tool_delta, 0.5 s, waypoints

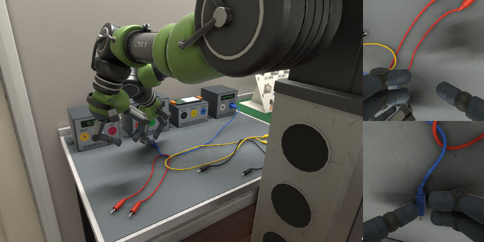R -90 369 719, 3 100 4, -60 6 -80, 11, tips 0 -14 128, 12 14 129, -12 14 129. L -130 280 538, 27 95 16, -92 31 -25, 26, tips 0 22 129, 12 -21 131, -12 -21 131. Base. Camera 392, 1 38 93, 100 -1 0

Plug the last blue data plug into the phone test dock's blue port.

R500504514500500501502t500498502i500500501m500500501 L500500500500500500501t500500500i500500500m500500500
